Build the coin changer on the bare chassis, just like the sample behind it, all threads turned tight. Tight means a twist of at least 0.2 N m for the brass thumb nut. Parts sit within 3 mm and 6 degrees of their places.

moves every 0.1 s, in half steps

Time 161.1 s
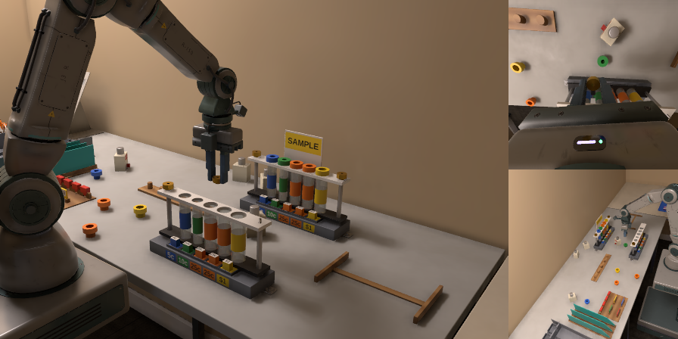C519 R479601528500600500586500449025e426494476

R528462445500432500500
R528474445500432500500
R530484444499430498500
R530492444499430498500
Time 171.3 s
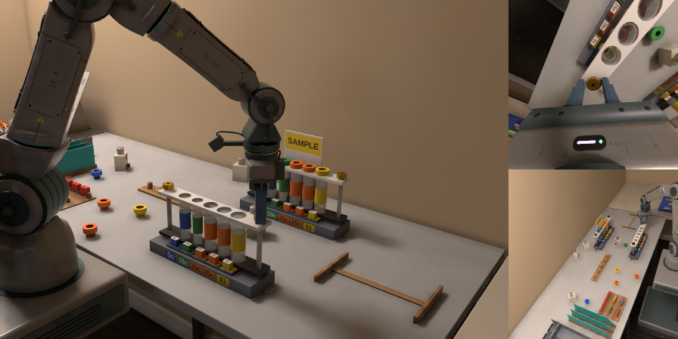C519 R504603479501600500499500600033e433496460

R500500500501546502480
R500500500501592502500
R500500500500610500500
R500500500500610500500
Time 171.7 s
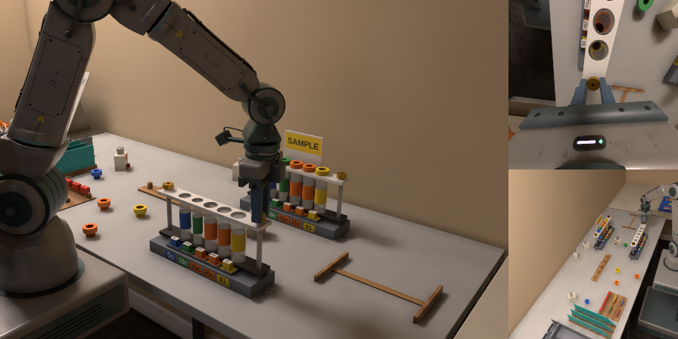C519 R504603479500600500550500586023e432495462

R500500500500610500500
R500500500500610500500
R500500500500610500500
R500500500500610500500
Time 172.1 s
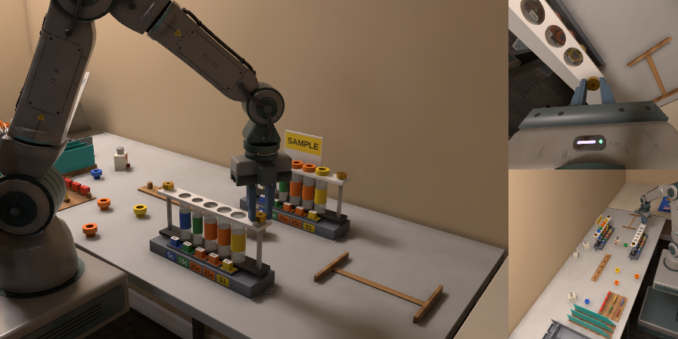C519 R504603479500600500598500522023e432495465

R500500500500610500500
R500500500500610500500
R500500500501610502500e501500504
R500500500501610502500
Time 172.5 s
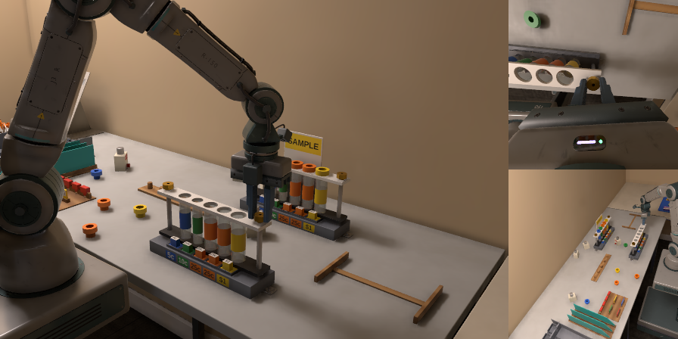C519 R504603479500600500583500444023e431495467

R500500500500610500500
R500500500500610500500
R500500500500610500500
R500500500500610500500
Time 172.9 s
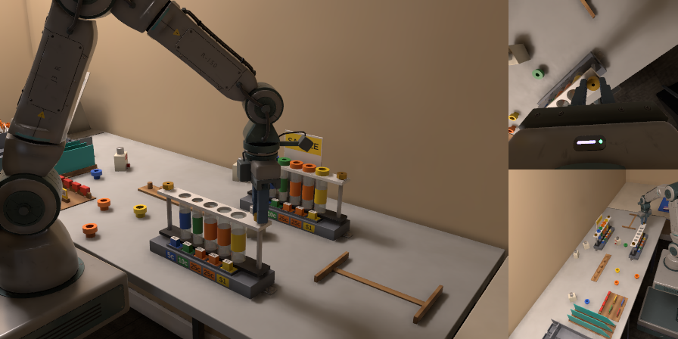C519 R504603479501600500515500401023e431495469

R502500499500612500500
R502500499500612500500
R502500499500610500500
R502500499500610500500
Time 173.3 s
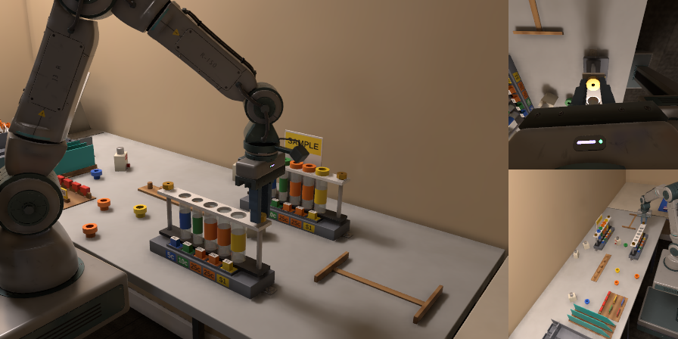C519 R504603479500600500437500422023e431496473

R502500499500610500500
R502500499500610500500
R502502499500610500500
R502502499500610500500
